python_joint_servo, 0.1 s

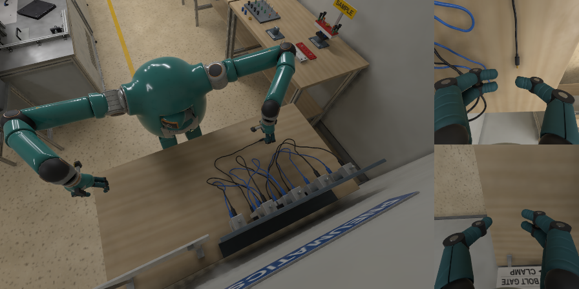R joints -15 104 46 116 108 -95 -58, 345 -421 176, 1 0 -100, 0 100 0, 50, tips 0 -34 146, 12 33 147, -12 33 147. L joints 94 104 -75 130 95 -86 41, 359 381 113, 2 16 -99, -99 13 0, 26, tips 0 22 130, 12 -21 130, -12 -21 130. Torso joints 445. Base. Camera 722 -65 974, -42 20 -88, 40 92 2
right.servo_j([-0.266, 1.816, 0.801, 2.022, 1.881, -1.659, -1.016])
right.gripper.move(0.050)
right.move_thumb(0.000, -0.034, 0.146)
right.move_index(0.012, 0.033, 0.147)
right.move_middle(-0.012, 0.033, 0.147)
left.servo_j([1.641, 1.822, -1.310, 2.270, 1.659, -1.502, 0.711])
left.gripper.move(0.026)
left.move_thumb(0.000, 0.022, 0.130)
left.move_index(0.012, -0.021, 0.130)
left.move_middle(-0.012, -0.021, 0.130)
torso.move(0.445)
base.move(0.000, 0.000, 0.000)

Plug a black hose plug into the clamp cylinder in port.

right.servo_j([-0.267, 1.819, 0.800, 2.022, 1.881, -1.658, -1.016])
left.servo_j([1.536, 1.889, -1.367, 2.317, 1.582, -1.389, 0.821])
left.move_thumb(0.000, 0.023, 0.130)
left.move_middle(-0.012, -0.022, 0.131)
